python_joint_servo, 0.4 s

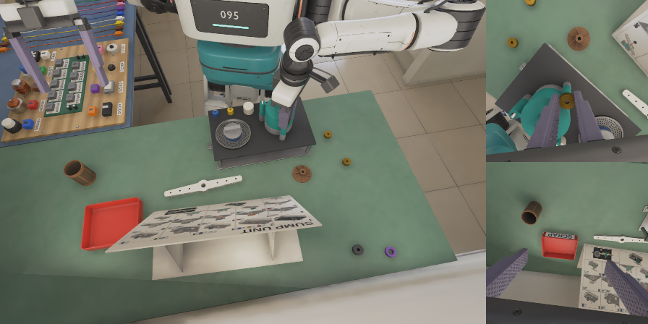R joints 151 75 -112 117 -72 91 -154, 418 -320 1125, 46 14 -88, -30 95 0, 128. L joints 118 51 -99 128 -68 90 145, 330 186 972, 0 0 -100, 94 -34 0, 24. Torso joints 303. Base. Camera 769 166 1572, -43 -11 -90, -18 98 -3
right.servo_j([2.634, 1.309, -1.949, 2.034, -1.251, 1.581, -2.696])
right.gripper.move(0.128)
left.servo_j([2.061, 0.898, -1.726, 2.232, -1.189, 1.569, 2.537])
left.gripper.move(0.024)
torso.move(0.303)
base.move(0.000, 0.000, 0.000)

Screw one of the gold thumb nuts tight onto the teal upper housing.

left.servo_j([2.038, 0.900, -1.701, 2.232, -1.195, 1.584, 2.150])
left.gripper.move(0.012)
